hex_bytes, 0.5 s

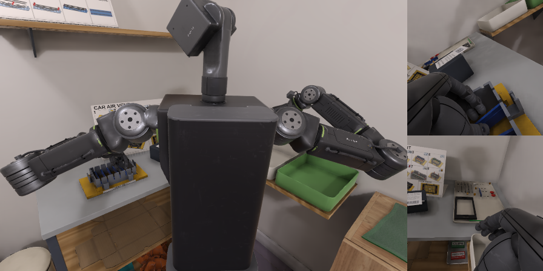R 282 292 813, -50 85 -14, -23 2 97, 81, tips 13 -10 103, 18 89 104, 3 90 105, -11 90 102, -24 88 86. L -351 526 803, 30 95 -5, -71 19 -68, 11, tips 12 -27 105, 20 -51 105, 5 -52 106, -8 -33 55, -17 -33 50. Base. Camera 578, 1 40 92, 100 -4 0

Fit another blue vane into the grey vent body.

8008008008008008000008008008008008008008008008008008008008008008008027FD80C800800800F338007C77FF80083D800800841800800800800800800800800800800
